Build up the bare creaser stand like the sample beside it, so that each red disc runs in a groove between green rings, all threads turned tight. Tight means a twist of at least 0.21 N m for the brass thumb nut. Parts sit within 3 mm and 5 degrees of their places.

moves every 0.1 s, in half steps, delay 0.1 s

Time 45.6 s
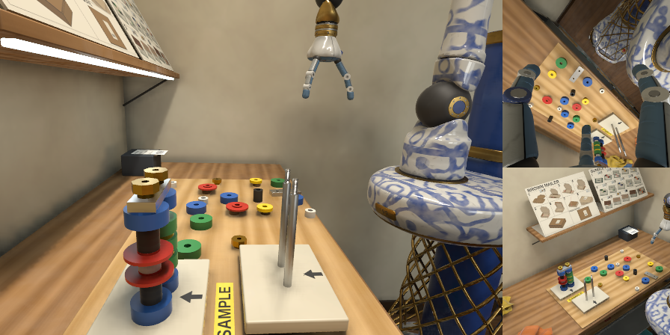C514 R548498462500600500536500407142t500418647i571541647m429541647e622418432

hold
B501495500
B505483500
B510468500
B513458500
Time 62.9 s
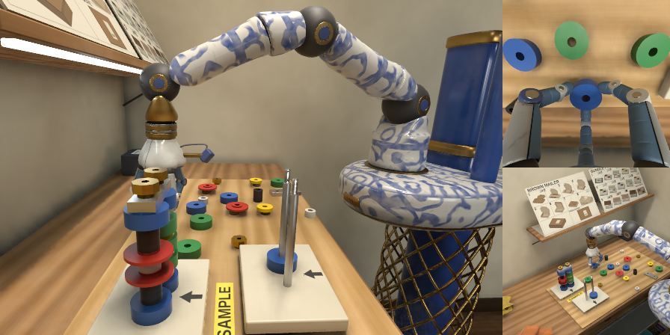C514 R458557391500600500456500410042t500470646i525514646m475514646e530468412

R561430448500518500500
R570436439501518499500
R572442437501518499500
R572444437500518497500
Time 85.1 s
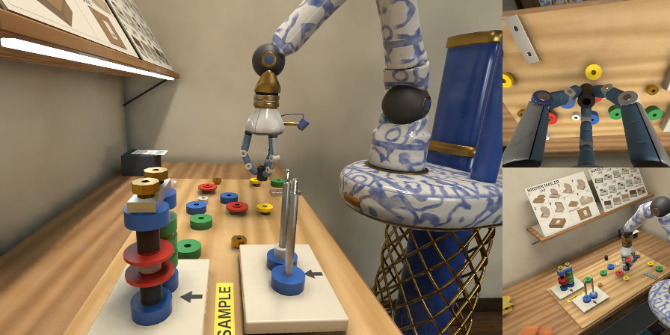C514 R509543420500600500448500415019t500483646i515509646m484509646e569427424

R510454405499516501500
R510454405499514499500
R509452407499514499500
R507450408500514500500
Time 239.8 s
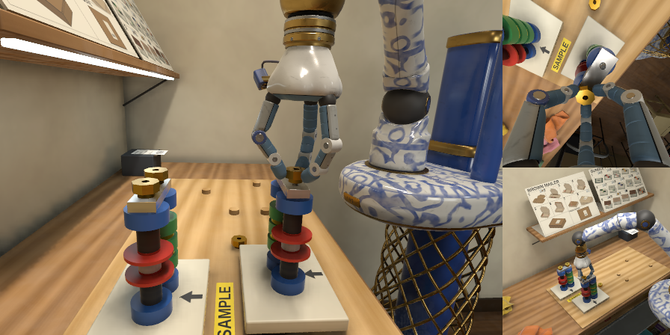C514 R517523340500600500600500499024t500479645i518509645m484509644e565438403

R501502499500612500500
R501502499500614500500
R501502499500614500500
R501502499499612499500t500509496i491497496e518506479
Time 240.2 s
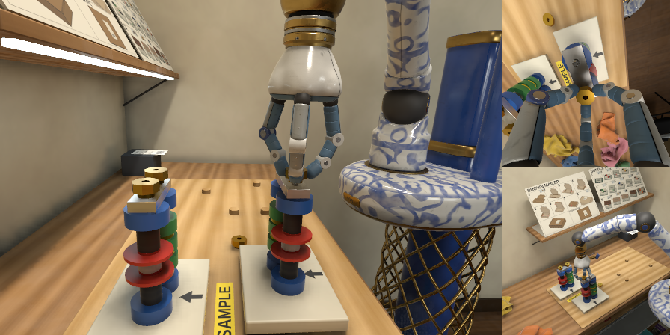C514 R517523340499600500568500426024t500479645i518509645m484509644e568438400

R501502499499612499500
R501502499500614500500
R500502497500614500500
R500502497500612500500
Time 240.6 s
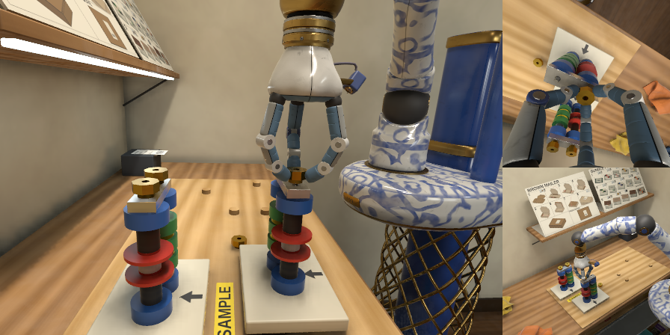C514 R517523340500600500492500400024t500479645i517510644m483509644e572439396

R500502497499610499500
R499502499497612500500
R499502499499614501500e520508480
R499502499500614500500t500508497i493495497
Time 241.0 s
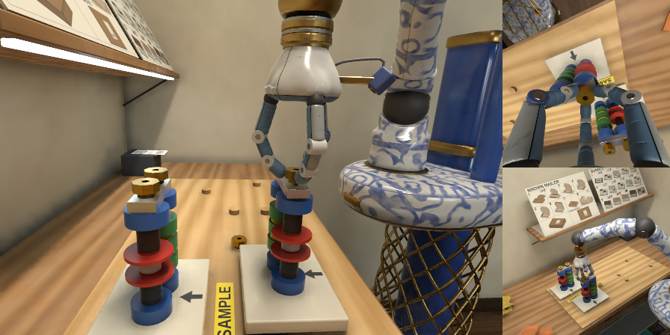C514 R516523340500600500422500437024t500479645i517510644m483509644e574440393

R499502499500614500500
R500502500499612501500
R500502500499612501500
R500502500500612500500e518514479
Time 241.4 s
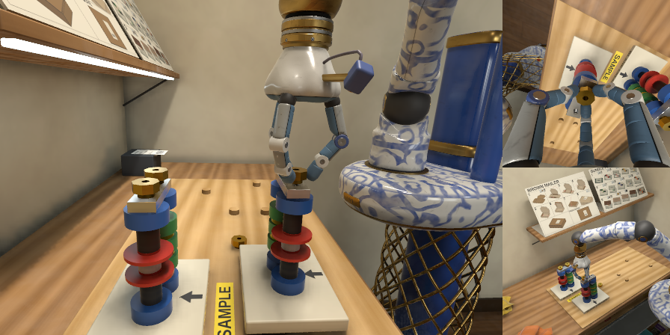C514 R516523341500600500401500515024t500479645i517510645m483509644e578442390

R500502500500612500500
R500502500499612501500
R501502501499614501500
R501502501500612500500
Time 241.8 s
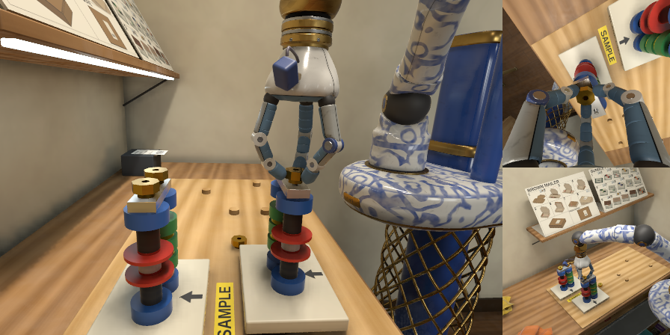C514 R516523341500600500443500582024t500480645i518510645m483509644e582445386

R501502501500614500500e520520475
R501502501500614500500
R503502500500612500500
R503502500500606500500
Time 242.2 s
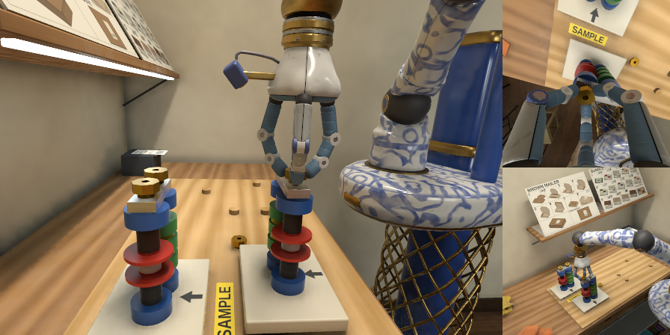C514 R517523341500600500522500598024t500479645i518509645m484509644e586448382

R501502501500568500500
hold
hold
hold
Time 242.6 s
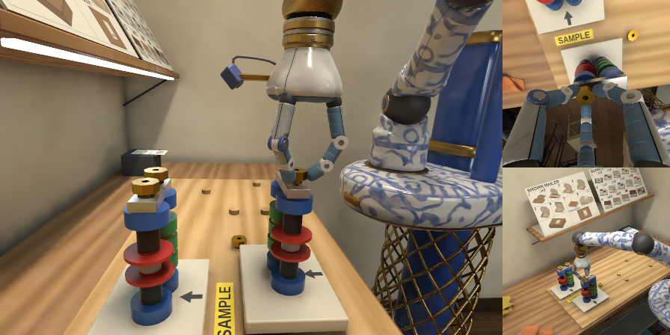C514 R517523341500600500558500581024t500479645i518509645m484509644e587450380

R501500501t500504498i495498498m503497498
R501496501t500499500i499500500m501500500
R500490500i501500500m499501500
R500484500500494500500t500499500i502501500m499501500
R500484500500456500500t500499500i502501500m498501500
R500490500500414500500t500498500i502501500m498501500
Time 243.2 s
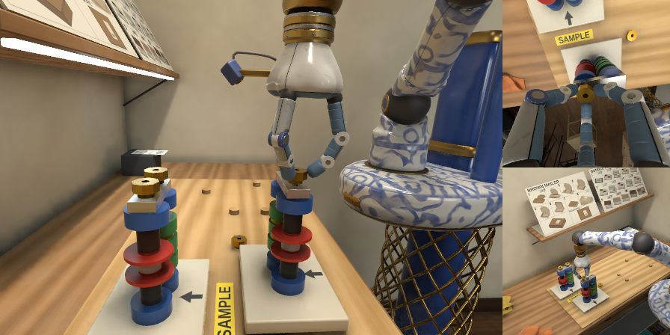C514 R517521341500600500557500582027t500477646i519510645m483510645e587449380

R500496500500392500500t500497500i502502500m496502500e489486514
R500498500500390500500i503502501m496502502
R500500500500390500500t500498501i503502501m496502502
R499498501500388500500t500498501i502502501
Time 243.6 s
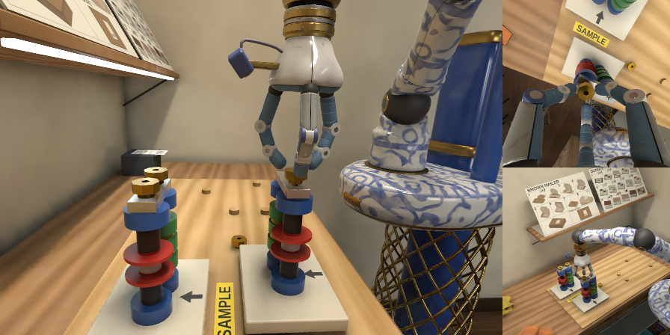C514 R517520341500600500490500599033t500474646i522512645m479512645e585446384

R500498500500388500500m498501501
R500498500501388501500
R500500500500390500500
R500500500501388499500e486492514
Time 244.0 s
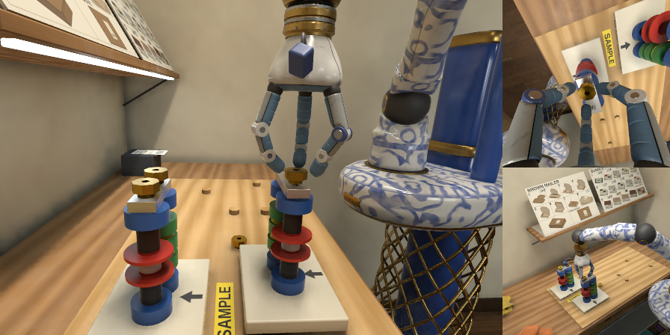C514 R517520341500600500420500560038t500473647i523513646m477513647e582443388

R499500499501388499500
R500500500500388500500
R500500500500390500500
R500498500500390500500
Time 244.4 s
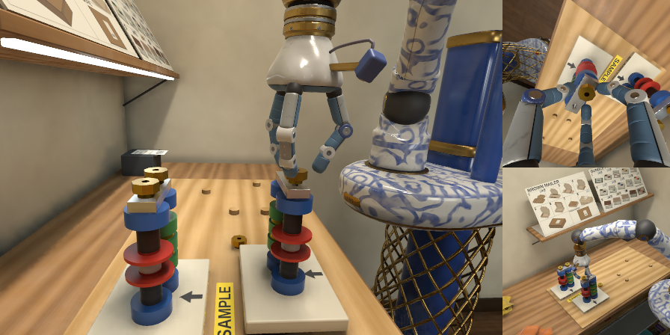C514 R517520341500600500402500482038t500473647i523513646m476514647e578441391

R500498500501388499500
R500500500501388499500e486496511
R500500500500390500500
R500500500500390500500
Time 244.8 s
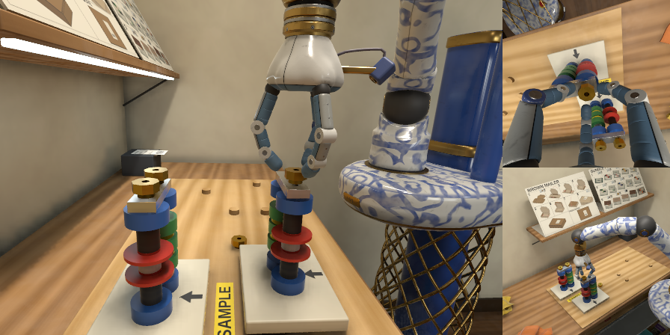C514 R517520341500600500446500416038t500473647i523513646m476514647e574439395

R499498501500388500500
R500498500501388499500
R500500500501390499500
R500500500500390500500e487500510
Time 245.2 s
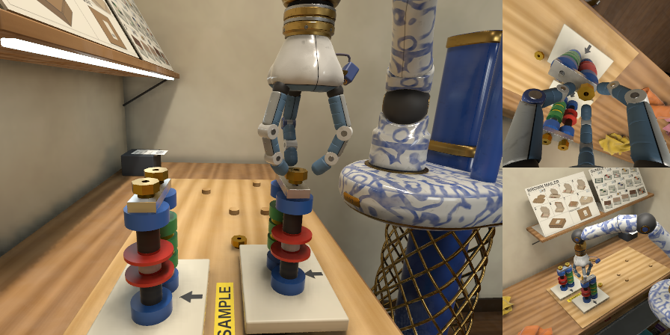C514 R517520341500600500526500403038t500473647i523513646m476514647e571438398

R500500500500390500500
R500498500500388500500
R500498500500388500500
R500500500500390500500
